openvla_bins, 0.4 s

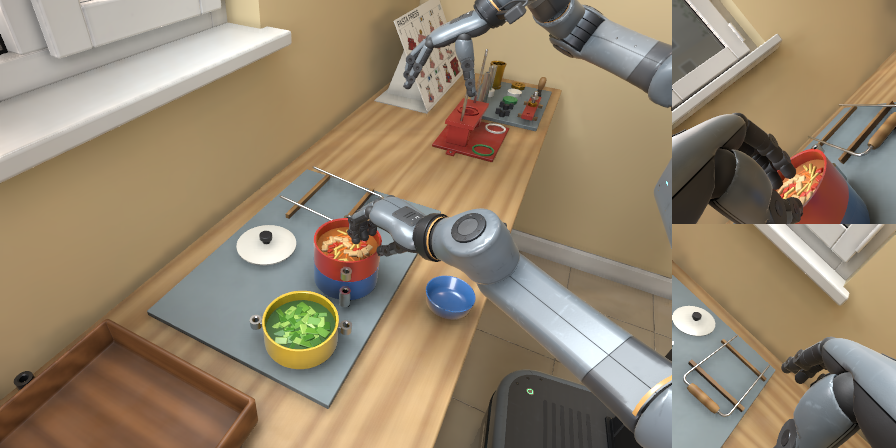R 197 -264 841, -3 78 63, -94 -24 26, 96, tips 17 -13 122, 29 106 124, 6 107 125, -18 107 121. L 68 27 739, -33 47 82, 56 80 -23, 19, tips 17 -29 123, 25 -65 125, 6 -64 124, -14 -65 121. Camera 619, 3 -78 -63

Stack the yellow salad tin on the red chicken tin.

128 128 128 128 128 128 255 128 128 128 128 128 128 128 128 128 128 128 128 91 127 109 95 149 113 56 128 128 128 128 128 128 128 128 128 128 128 128
